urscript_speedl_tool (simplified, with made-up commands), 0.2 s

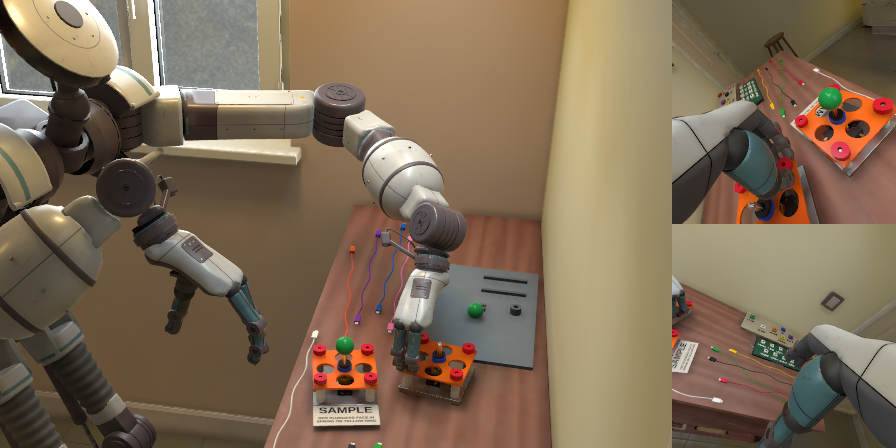R -169 741 1108, 0 100 0, 92 0 -40, 119, tips 21 -14 152, 30 130 154, 6 130 155. L 148 987 1404, 0 100 -1, 26 1 97, 13, tips 22 -42 153, 34 -76 154, 8 -75 154. Base. Camera 1059, 0 45 89, 100 -1 0

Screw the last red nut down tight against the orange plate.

right: speedl(in_tool([0.000, 0.000, 0.000, 0.00, 0.00, 0.00]), a=5)
right: rq_move(0)
right: set_thumb([0.000, 0.000, 0.000])
right: set_index([0.000, 0.000, 0.000])
right: set_middle([0.000, 0.000, 0.000])
left: speedl(in_tool([0.006, 0.000, -0.004, 0.02, -0.01, -0.62]), a=5)
left: rq_move(230)
left: set_thumb([0.005, 0.047, 0.016])
left: set_index([0.005, -0.035, 0.010])
left: set_middle([0.000, -0.024, 0.010])
set_base([0.000, 0.000, 0.00])
